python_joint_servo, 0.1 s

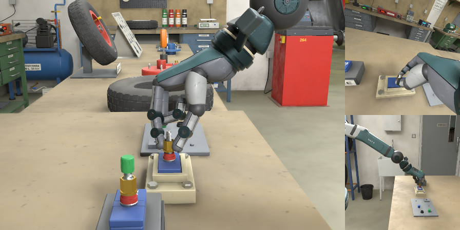R joints 18 13 110 13 37, 619 -149 64, 31 28 -91, 68 -73 0, 2, tips 15 35 124, 16 58 125, 7 45 63. Torso joints 486. Camera 787 335 240, -32 -91 -26, -94 34 -1
arm.servo_j([0.317, 0.231, 1.926, 0.227, 0.653])
arm.gripper.move(0.002)
arm.move_thumb(0.015, 0.035, 0.124)
arm.move_index(0.016, 0.058, 0.125)
arm.move_middle(0.007, 0.045, 0.063)
torso.move(0.486)

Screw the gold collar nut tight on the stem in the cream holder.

arm.servo_j([0.314, 0.241, 1.895, 0.272, 0.581])
arm.gripper.move(0.004)
arm.move_thumb(0.015, 0.032, 0.124)
arm.move_index(0.016, 0.061, 0.125)
arm.move_middle(0.007, 0.045, 0.064)
